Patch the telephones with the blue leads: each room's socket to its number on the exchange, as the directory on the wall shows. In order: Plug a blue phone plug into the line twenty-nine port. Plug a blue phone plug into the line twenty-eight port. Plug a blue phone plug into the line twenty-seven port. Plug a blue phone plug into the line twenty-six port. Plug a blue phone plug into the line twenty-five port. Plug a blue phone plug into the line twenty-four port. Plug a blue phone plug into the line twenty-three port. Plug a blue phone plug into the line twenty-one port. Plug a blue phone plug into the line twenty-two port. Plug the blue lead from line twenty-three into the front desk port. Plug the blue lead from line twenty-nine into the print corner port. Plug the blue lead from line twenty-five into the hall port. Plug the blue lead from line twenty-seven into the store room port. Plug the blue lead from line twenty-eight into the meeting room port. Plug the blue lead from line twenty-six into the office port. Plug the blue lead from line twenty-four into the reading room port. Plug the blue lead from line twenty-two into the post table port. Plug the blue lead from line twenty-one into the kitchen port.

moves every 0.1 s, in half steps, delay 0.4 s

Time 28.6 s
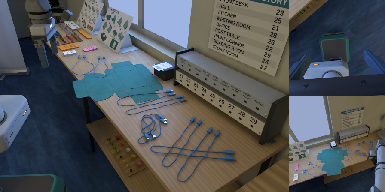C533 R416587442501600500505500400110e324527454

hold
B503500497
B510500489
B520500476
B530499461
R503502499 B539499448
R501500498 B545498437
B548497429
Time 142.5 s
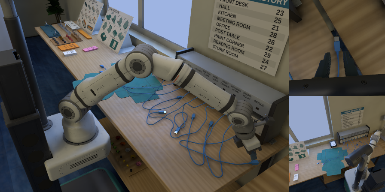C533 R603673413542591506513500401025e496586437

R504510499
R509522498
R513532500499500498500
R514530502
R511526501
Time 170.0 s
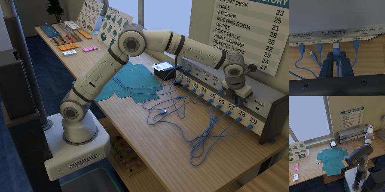C533 R599646460535591523555500416013e488574455

R518504514502500496500
R518506514
R521506514503500498500
R522508516503500495500
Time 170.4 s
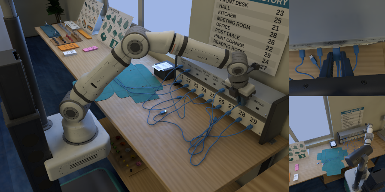C533 R603646462535591523555500416014e491577456

R524508517
hold
R518506514502500496500
R512504509
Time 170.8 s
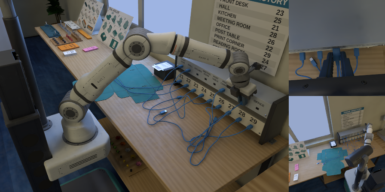C533 R605646463536590524554501416013e493578456

R505502503500500497500
R500500500500498500500
hold
R498500501500500500500
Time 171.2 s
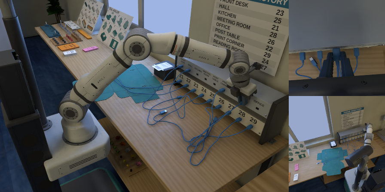C533 R605646463535591523554500416013e493579457

hold
hold
R500500500500500500510
R500500500500500500506
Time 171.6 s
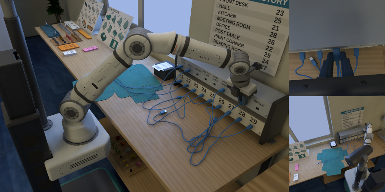C533 R605646463535591523555500416013e493578456

hold
R499500498
R496496498
R484480500500498500500
